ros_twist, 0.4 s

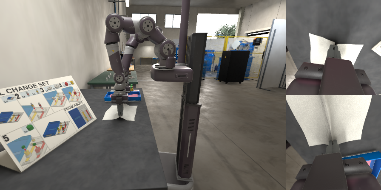R 349 76 878, 0 1 -100, 99 14 0, 3. L 313 283 878, 0 0 -100, 99 14 0, 3. Base. Camera 66 1038 1236, 14 -95 -29, -99 -15 1

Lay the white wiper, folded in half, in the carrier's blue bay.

right_twist: {linear: {x: -0.043, y: -0.012, z: 0.185}, angular: {x: 0.00, y: 0.00, z: -0.30}}
right_gripper: {position: 0.006}
left_twist: {linear: {x: 0.038, y: -0.007, z: 0.186}, angular: {x: 0.00, y: -0.01, z: -0.29}}
left_gripper: {position: 0.000}
cmd_vel: {linear: {x: 0.000, y: 0.000}, angular: {z: 0.000}}
